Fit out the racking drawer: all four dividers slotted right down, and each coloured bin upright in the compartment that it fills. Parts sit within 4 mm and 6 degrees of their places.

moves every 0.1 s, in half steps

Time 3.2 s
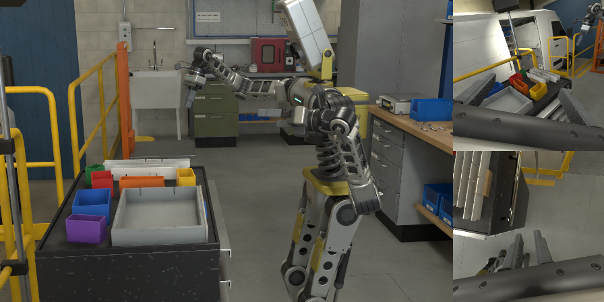C515 R460595764470594481459505591020e520584814 L530574608416507554551541575110e602633603

R493528620509542480500
R501530620509542480500
R509530616507542480500
R517530615505542478500
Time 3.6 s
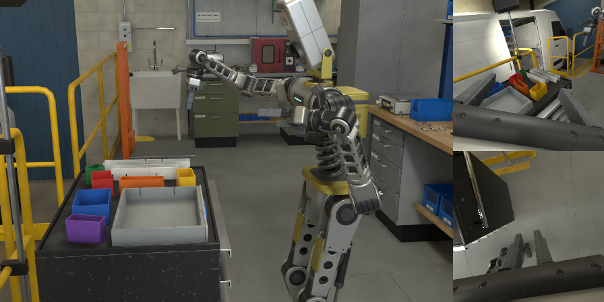C515 R461602790481598494490504599020e527582820 L530574608416507554551541575110e602633604

R525530613505542478500
R531530611503542480500
R532526601503538482500
R529522585503532486500
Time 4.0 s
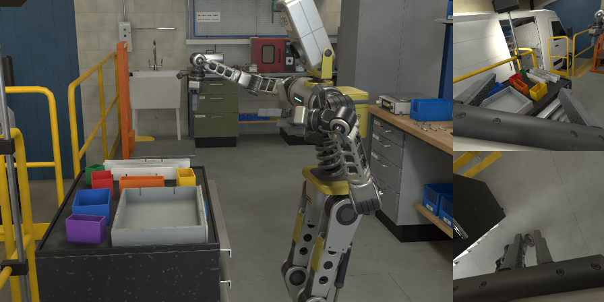C515 R467607812495600499519502598020e534582825 L530574608416507554551541575110e602633603

R522516561502524488500
R514510541500516492500
R507506522500508496500
hold
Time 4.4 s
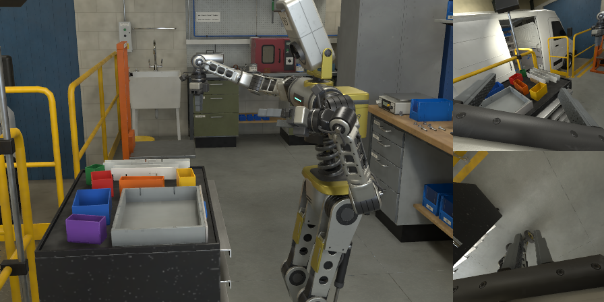C515 R470610820500600500530500595020e537581827 L530574608416507554551541575110e602633603

hold
hold
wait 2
B500500505
B500500513
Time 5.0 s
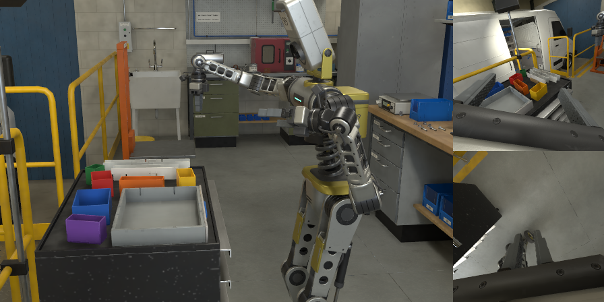C515 R470610820500600500529500596020e537581826 L531574608416507553551541576110e602633604

B500500523
R498500498 B500500532
L502500498 B500500540
B500500547
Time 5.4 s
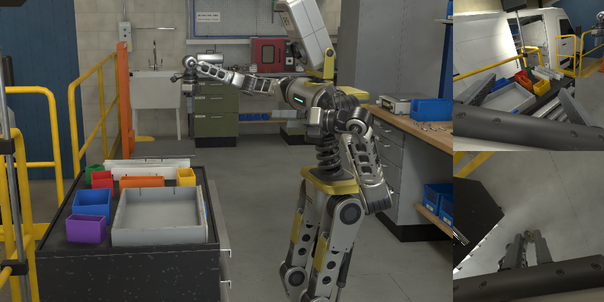C515 R460610808500600500520500598020e526581821 L540574603411507545544541580110e612633605

B500500554
R500498498 B500500561
B500500567
R498500498 B500500572
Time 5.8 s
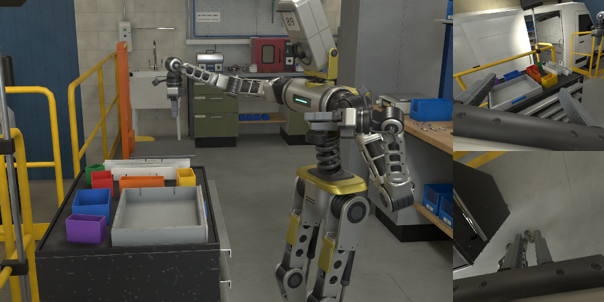C515 R444610783500600500503500600020e507581807 L560574595405507529529541586110e630633610

B500500576
L502500500 B500500580
B500500582
B500500583
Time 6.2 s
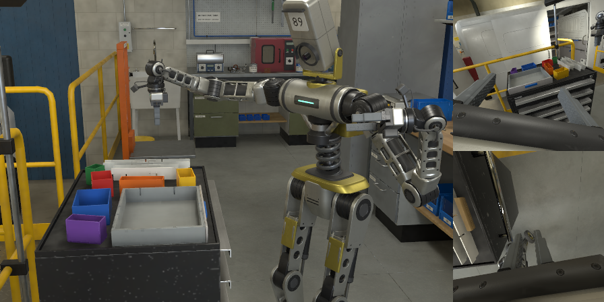C515 R431610745500600500479500598020e486581784 L587574590400507506508541591110e652633622

B500500583
B500500582
B500500580
B500500577
